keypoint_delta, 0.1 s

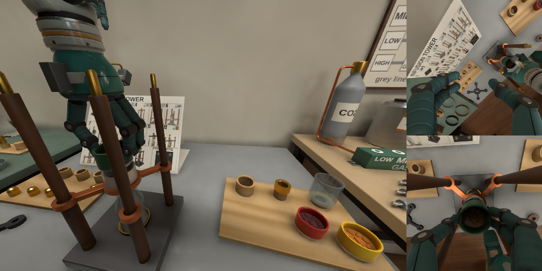R -161 116 210, 2 100 1, 99 -2 -16, 48, tips 0 -33 145, 12 33 146, -12 32 147. L -238 -129 383, -1 100 0, 48 1 -87, 51, tips 0 35 146, 12 -34 147, -12 -33 147. Base. Head 7 23. Camera 1073, 0 39 92, 100 0 0

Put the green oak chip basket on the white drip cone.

R500500502514501497485502501t500511498i500491498m500490498 L500500500502500496498500504t500500500i500501500m500500500 B500500500
